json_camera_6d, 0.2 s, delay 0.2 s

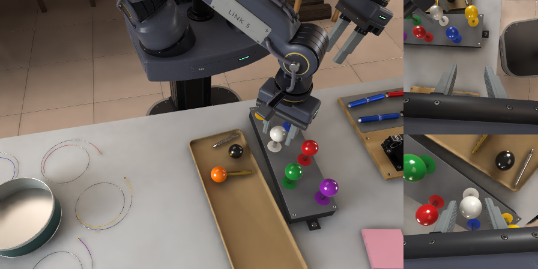R 167 -3 728, 0 61 80, -80 -48 36, 44. L 291 -182 736, -40 73 56, -20 -66 72, 45. Camera 664, 0 -60 -80
{"right": {"position": [0.167, -0.003, 0.728], "rotation": [-0.601, 0.636, -0.484, -0.799, -0.478, 0.364], "gripper": 0.044}, "left": {"position": [0.291, -0.182, 0.736], "rotation": [-0.895, -0.182, -0.407, -0.195, -0.661, 0.724], "gripper": 0.045}}

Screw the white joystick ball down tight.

{"right": {"position": [0.168, -0.003, 0.728], "rotation": [0.271, 0.768, -0.580, -0.963, 0.217, -0.163], "gripper": 0.044}, "left": {"position": [0.290, -0.182, 0.736], "rotation": [-0.895, -0.182, -0.407, -0.195, -0.662, 0.724], "gripper": 0.045}}
